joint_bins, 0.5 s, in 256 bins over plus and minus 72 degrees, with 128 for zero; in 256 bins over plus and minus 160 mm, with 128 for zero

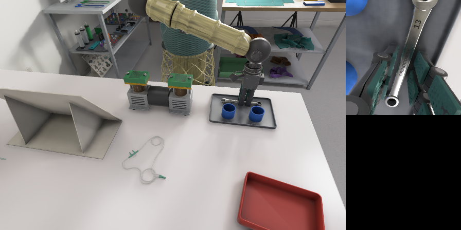R joints 108 -7 69 76 114 73 -10, 709 314 23, 0 0 -100, -100 8 0, 25. Torso joints 434. Base. Camera 1398 124 603, -69 -14 -71, -14 99 -5

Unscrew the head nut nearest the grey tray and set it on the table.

131 129 129 129 130 129 134 91 128 128 128 128
